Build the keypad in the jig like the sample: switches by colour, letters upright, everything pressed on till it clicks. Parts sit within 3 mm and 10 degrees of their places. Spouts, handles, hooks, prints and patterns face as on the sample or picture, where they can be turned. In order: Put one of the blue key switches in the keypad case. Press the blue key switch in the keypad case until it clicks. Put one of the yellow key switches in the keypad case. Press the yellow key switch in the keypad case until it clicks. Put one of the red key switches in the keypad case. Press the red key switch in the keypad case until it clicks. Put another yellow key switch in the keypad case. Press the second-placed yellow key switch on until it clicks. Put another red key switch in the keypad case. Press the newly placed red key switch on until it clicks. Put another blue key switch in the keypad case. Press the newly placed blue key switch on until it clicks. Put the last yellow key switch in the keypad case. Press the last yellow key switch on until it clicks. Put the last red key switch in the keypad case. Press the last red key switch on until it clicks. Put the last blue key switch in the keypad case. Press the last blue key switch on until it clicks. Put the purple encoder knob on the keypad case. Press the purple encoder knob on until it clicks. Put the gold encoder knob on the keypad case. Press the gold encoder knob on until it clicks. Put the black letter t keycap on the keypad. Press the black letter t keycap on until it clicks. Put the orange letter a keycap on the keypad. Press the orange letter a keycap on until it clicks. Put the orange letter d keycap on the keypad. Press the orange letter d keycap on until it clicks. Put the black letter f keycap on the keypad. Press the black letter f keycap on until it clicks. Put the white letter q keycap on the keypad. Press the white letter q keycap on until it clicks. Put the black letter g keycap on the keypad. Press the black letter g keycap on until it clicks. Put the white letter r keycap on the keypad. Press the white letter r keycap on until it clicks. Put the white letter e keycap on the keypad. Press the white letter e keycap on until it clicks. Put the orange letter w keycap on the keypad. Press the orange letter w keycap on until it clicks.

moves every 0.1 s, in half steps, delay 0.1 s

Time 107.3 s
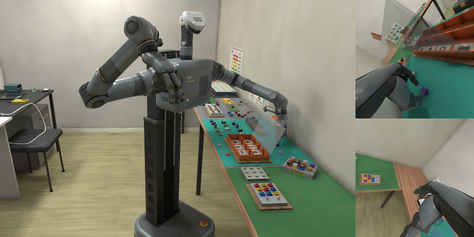C520 R488553449500600501574501433096t517487622i529606623m506607625r482607621e415567499 L644650589515598488533506594015t517476624i525432625m506456574r487460566e589583680

L500500500
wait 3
L499508499
L496518496
L495526494
L496528496
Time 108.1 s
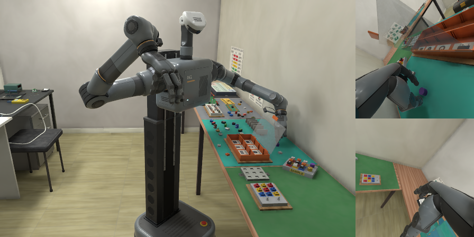C520 R488553449500600501574501433096t517487622i529606623m506607625r482607621e415567499 L644652589515598488533506594015t517476624i525432625m506456574r487460566e589584679

L497526497
L499520499
hold
hold
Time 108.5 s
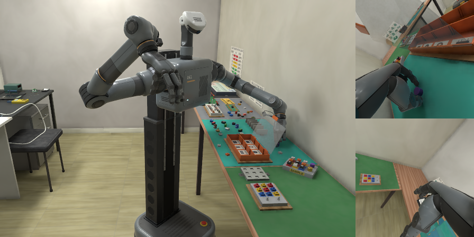C520 R488553449500600501574501433096t517487622i529606623m506607625r482607621e415567499 L643657588515598488533506594015t517476624i525432625m506456574r487460566e589587678

L501506501
L501506501499502501500
hold
hold
